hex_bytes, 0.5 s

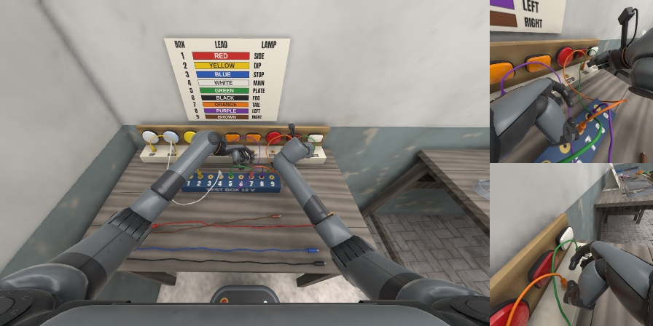R 245 540 568, -17 71 68, 98 14 10, 9, tips 16 28 107, 26 65 109, 6 44 66, -13 42 60. L 18 541 460, 58 67 -47, -50 -16 -85, 9, tips 16 -29 107, 26 -64 110, 6 -44 67, -13 -42 59. Base. Head 0 49. Camera 631, 0 75 66, 100 0 0

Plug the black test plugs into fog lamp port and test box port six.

6D372A2857284D6477E228137FF7FF8008008008007F984B8037F283B921B1B340878601722E4E8008008007F58027F48007F183880380F83B800800800800800
